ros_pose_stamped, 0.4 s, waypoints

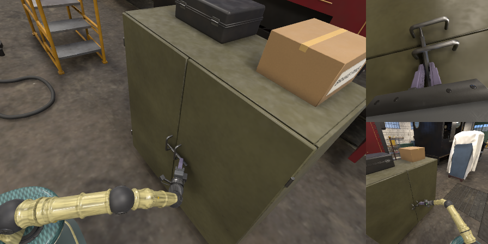R 788 -85 582, 72 69 1, 0 -1 100, 14. Camera 273 -586 1577, 50 52 -69, 78 -62 11
pose: {position: {x: 0.7880, y: -0.0855, z: 0.5818}, orientation: {x: 0.278, y: 0.648, z: 0.654, w: 0.275}}
gripper: {position: 0.0143}

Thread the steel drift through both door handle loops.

pose: {position: {x: 0.7878, y: -0.0636, z: 0.5805}, orientation: {x: 0.277, y: 0.647, z: 0.656, w: 0.274}}
gripper: {position: 0.0008}
